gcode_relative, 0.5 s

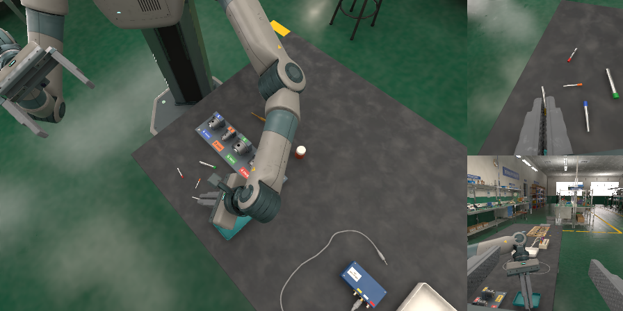R 573 -49 364, 65 76 -7, 75 -65 -14, 128. L 704 193 57, -22 -60 -77, -94 35 0, 5. Camera 891 339 793, -40 -7 -91, 1 100 -8

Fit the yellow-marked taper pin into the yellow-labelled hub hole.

T1 G91 G1 X0.2 Y0.2 Z-0.1
T2 G91 G1 X-6.3 Y11.5 Z42.0 A11.3 B-4.1 C-0.4 S0.0
